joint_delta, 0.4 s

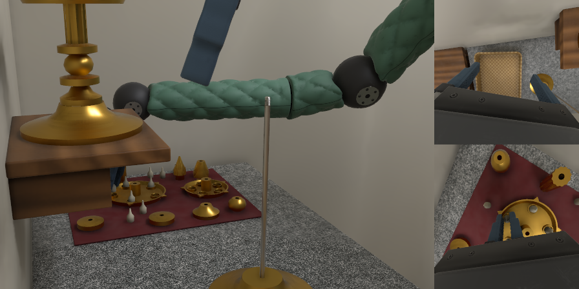R joints 27 24 -7 64 13 -73 36, 888 -566 804, 27 -21 -94, -62 -78 0, 14. L joints 51 33 -51 109 42 -102 41, 803 141 1155, 35 5 -93, -19 -97 -13, 110. Torso joints 916. Base. Camera 876 545 1205, -20 -94 -27, -98 21 0

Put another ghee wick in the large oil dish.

R501496499485498514499499 B500500500
